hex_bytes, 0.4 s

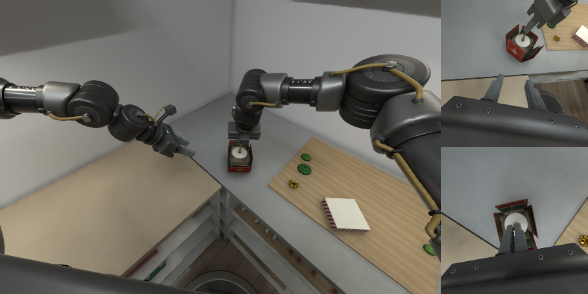R 84 479 479, 1 94 33, 100 0 -2, 5. L -113 425 396, 56 77 31, 47 0 -88, 45. Base. Camera 1424, 0 73 69, 100 0 0

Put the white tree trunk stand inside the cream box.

72D7FDA61800800800F2480080080080080080096D800800800
